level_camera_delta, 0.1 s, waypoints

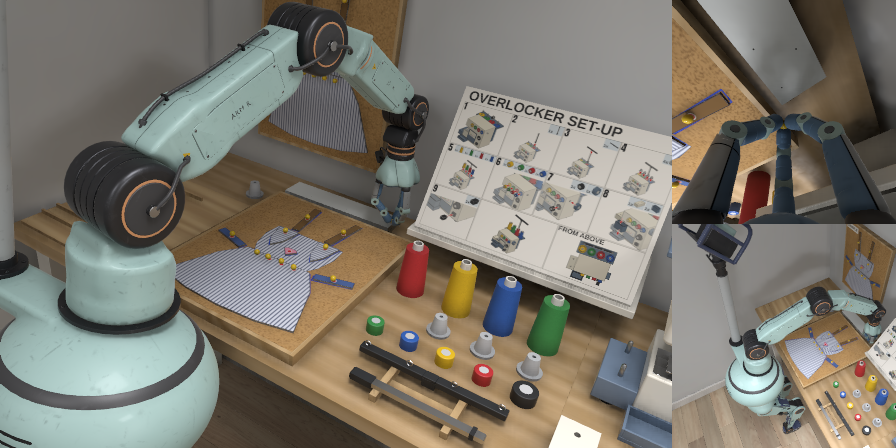R 190 637 1182, 4 100 -3, 99 -4 -11, 5, tips 0 -10 146, 9 5 146, -10 5 146. Base. Camera 668, 5 49 87, 100 -9 0

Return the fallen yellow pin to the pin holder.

R489496493500503499495t500506497i490495495m509496495 B500500500
